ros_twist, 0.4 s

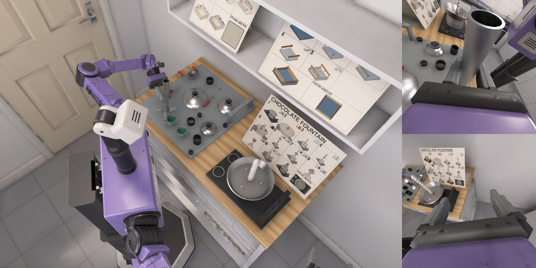R 608 -435 389, 55 65 -53, 77 -64 0, 94. L 237 462 181, 27 -90 -33, -92 -35 21, 37. Base. Camera 200 -490 1325, 12 52 -85, 98 -22 0

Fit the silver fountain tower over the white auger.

right_twist: {linear: {x: 0.000, y: 0.000, z: 0.000}, angular: {x: 0.00, y: 0.00, z: 0.00}}
right_gripper: {position: 0.094}
left_twist: {linear: {x: 0.174, y: -0.181, z: 0.119}, angular: {x: -0.30, y: 0.23, z: -0.80}}
left_gripper: {position: 0.001}
cmd_vel: {linear: {x: 0.000, y: 0.000}, angular: {z: 0.000}}
